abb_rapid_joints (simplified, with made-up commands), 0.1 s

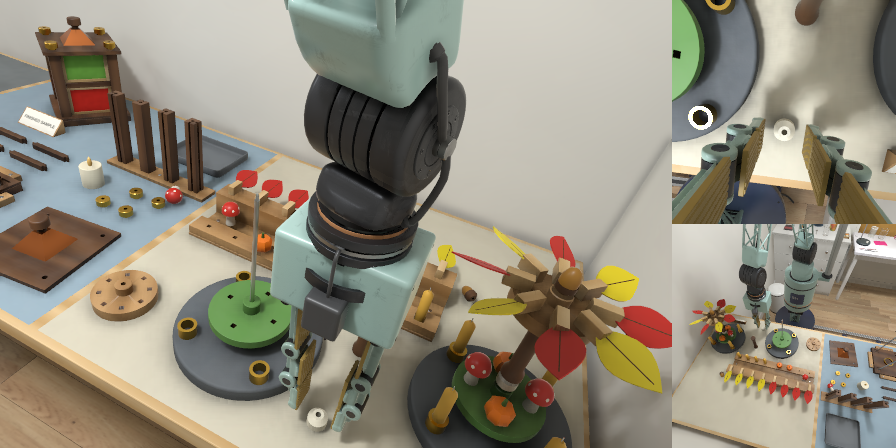R joints 16 27 127 0 26 -16, 591 -156 59, 0 0 -100, 0 -100 0, 43. Torso joints 18. Camera 303 -232 512, 77 26 -58, 42 -90 15
MoveAbsJ [15.5,27.4,127.1,0.0,25.6,-15.7], v10, fine, tool0;
g_MoveTo 43.0;
Set_torso [17.9];

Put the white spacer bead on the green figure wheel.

MoveAbsJ [15.5,28.4,127.5,-0.1,24.1,-15.5], v60, fine, tool0;
